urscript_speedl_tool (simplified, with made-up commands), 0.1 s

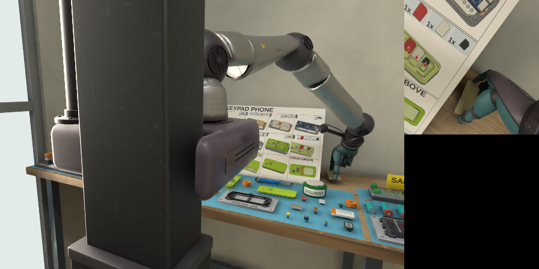R 504 303 940, -13 99 4, 33 0 94, 60, tips 15 -5 125, 15 97 126, 6 43 64, -9 41 58, -21 41 52. Base. Camera 1130, 0 17 99, 100 -2 0

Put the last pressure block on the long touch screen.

speedl(in_tool([0.030, -0.006, -0.216, 0.00, 0.00, 0.00]), a=5)
rq_move(135)
set_thumb([0.000, 0.000, 0.000])
set_index([0.000, 0.000, 0.000])
set_middle([0.000, 0.000, 0.000])
set_ring([0.000, 0.000, 0.000])
set_little([0.000, 0.000, 0.000])
set_base([0.000, 0.000, 0.00])
